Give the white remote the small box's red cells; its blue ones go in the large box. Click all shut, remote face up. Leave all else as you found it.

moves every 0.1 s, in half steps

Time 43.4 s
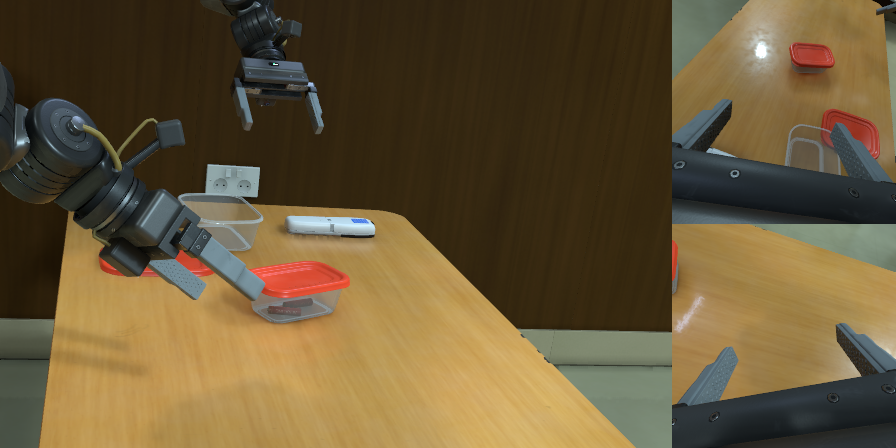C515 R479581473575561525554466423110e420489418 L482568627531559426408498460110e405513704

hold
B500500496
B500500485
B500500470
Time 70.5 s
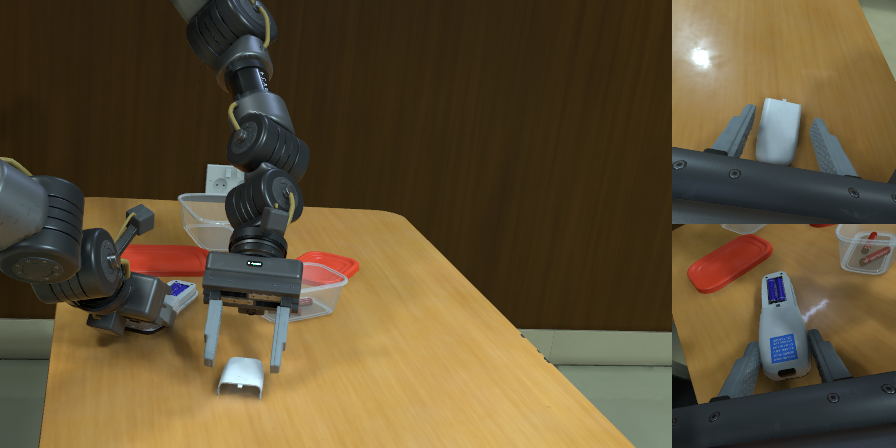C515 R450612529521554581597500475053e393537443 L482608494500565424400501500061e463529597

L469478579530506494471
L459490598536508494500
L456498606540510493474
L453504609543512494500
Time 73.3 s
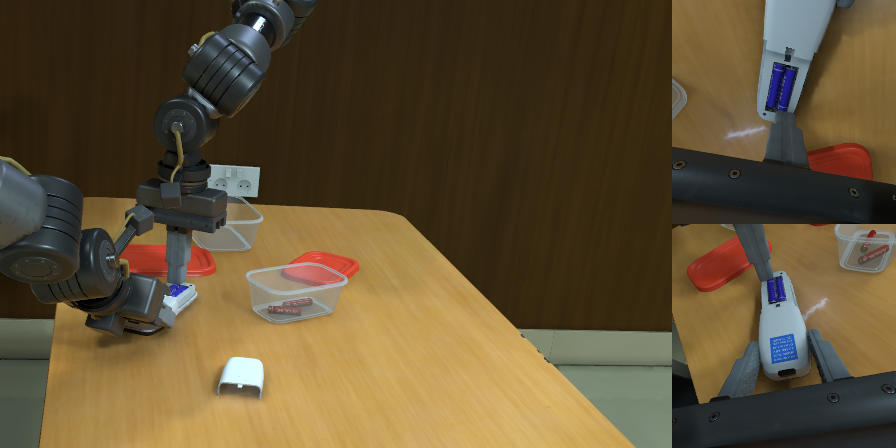C515 R450612528521555581597500475053e393537443 L454610555500600501403500525000e475518607

L498488494
L497484493
L498486494e510484492
L503492501e514480497
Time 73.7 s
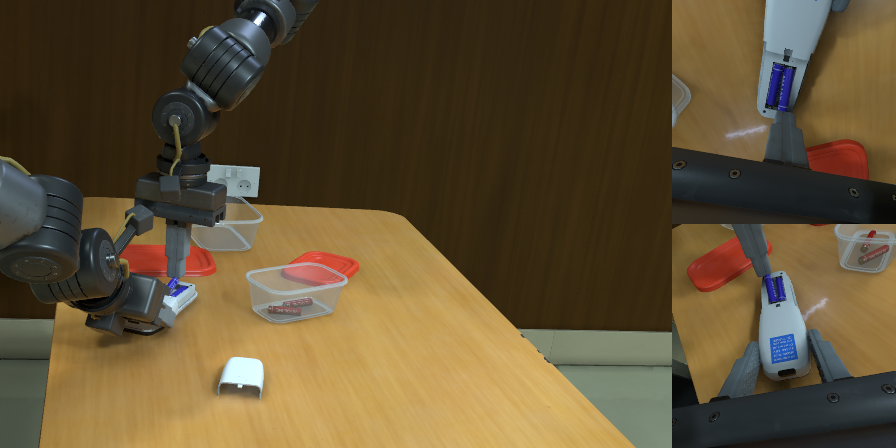C515 R450612528521555581597500475053e393537443 L454608555500600501403500525000e476517607

L509498512e514484507
L509502518e509492518
L509504518498500501522
L505502513
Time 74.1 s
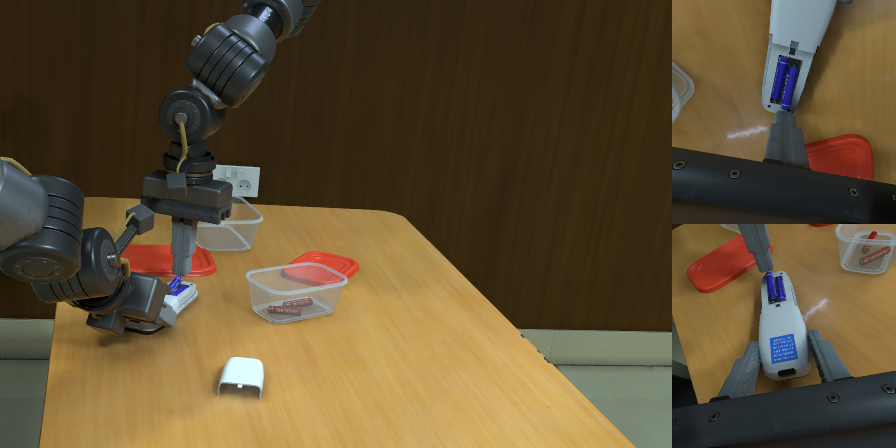C515 R450612529521555581597500475053e393537443 L456608558500600500403500525000e478514609

hold
hold
hold
hold
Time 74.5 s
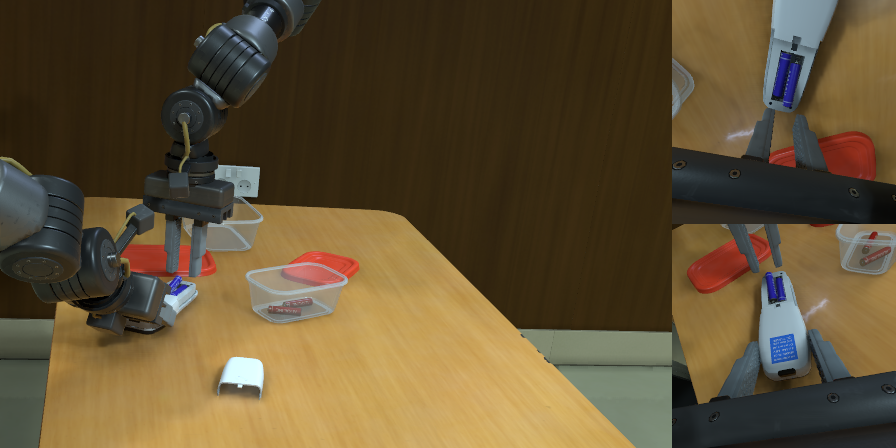C515 R450612529521555581597500475053e393537443 L456608559500600500403500525022e479514610

hold
hold
L499506496
L498512490
L497512486
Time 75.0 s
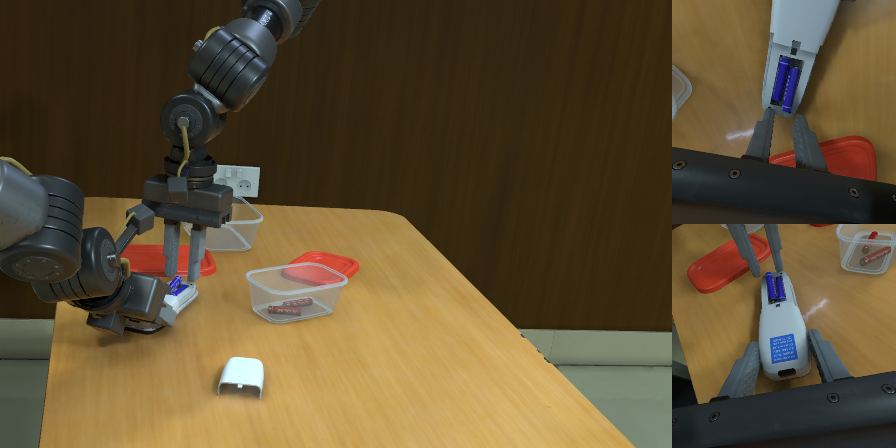C515 R450612529521555581597500475053e393537443 L456610557500600500403500525022e478515609

L499506486
hold
hold
hold
L500500500502500499495
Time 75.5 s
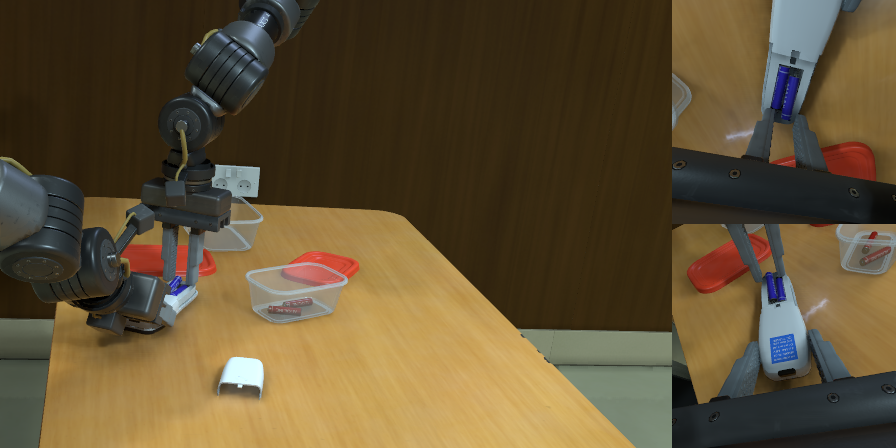C515 R450612529521555581597500475053e393537443 L455610556500600500403500525022e477515607

hold
hold
L500500500500500500495
hold
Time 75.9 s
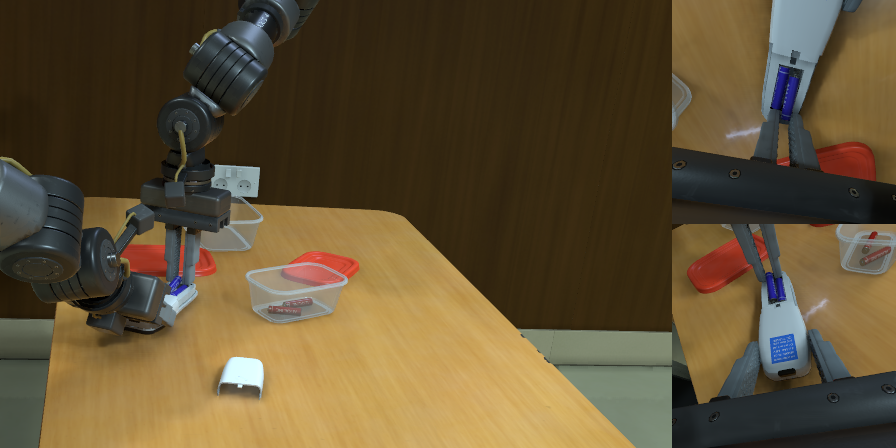C515 R450612529521555581597500475053e393537443 L455610556500600501403500525012e477515607

L500500500500500500497
hold
L498500501500500500497
hold
